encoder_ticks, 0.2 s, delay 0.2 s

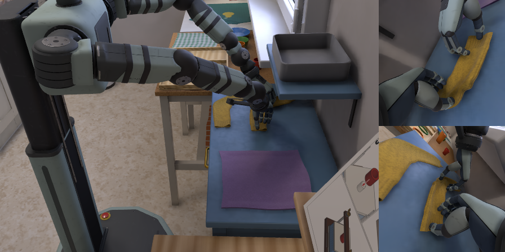R joints 81 -16 27 33 -1 -23 -56, 594 106 794, 1 0 -100, 48 88 0, 31, tips 12 17 104, 17 61 105, 3 61 105, -11 62 102. L joints 92 29 36 68 5 -4 -63, 618 229 795, 0 0 -100, -90 44 0, 32, tips 12 -17 104, 18 -61 106, 4 -61 106, -11 -62 102. Torso joints 765. Base. Camera 408 -991 1537, -5 83 -56, 100 2 -6
2969,1864,2353,2426,2041,1783,1416,31,12,17,104,17,61,105,3,61,105,-11,62,102,3090,2383,2460,2818,2109,2008,1334,32,12,-17,104,18,-61,106,4,-61,106,-11,-62,102,765,0,0,2048

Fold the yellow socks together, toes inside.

2943,1856,2348,2384,2040,1766,1411,28,12,20,104,17,58,105,3,59,105,-11,59,102,3075,2377,2461,2798,2102,2003,1334,26,12,-20,104,18,-57,106,4,-58,105,-11,-59,102,764,0,0,2048
